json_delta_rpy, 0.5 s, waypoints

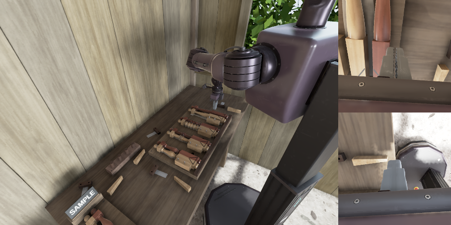R 405 -283 930, 0 0 -100, -86 -52 0, 0. L 474 -56 881, 0 1 -100, 51 -86 -1, 3. Base. Camera -259 608 1546, 74 -32 -59, -43 -90 -6

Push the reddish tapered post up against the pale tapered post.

{"right": {"position": {"x": -0.1, "y": 0.5, "z": 0.2}, "rotation": {"roll": -0.1, "pitch": 0.0, "yaw": 0.0}}, "left": {"position": {"x": 1.6, "y": -2.7, "z": -6.5}, "rotation": {"roll": -0.1, "pitch": -0.1, "yaw": 0.0}, "grip": 0.00}}
